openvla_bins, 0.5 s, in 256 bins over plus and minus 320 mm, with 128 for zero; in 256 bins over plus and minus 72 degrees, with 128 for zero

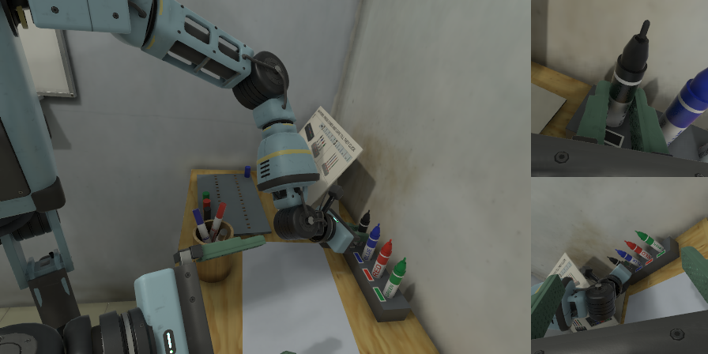R 1 130 299, 83 -9 55, 27 93 -26, 110. L 233 138 689, 82 21 53, 38 49 -78, 20. Base. Camera 503, 11 -87 -49

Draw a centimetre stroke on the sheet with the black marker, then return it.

128 128 128 128 128 128 255 130 113 119 128 128 128 1 128 128 128
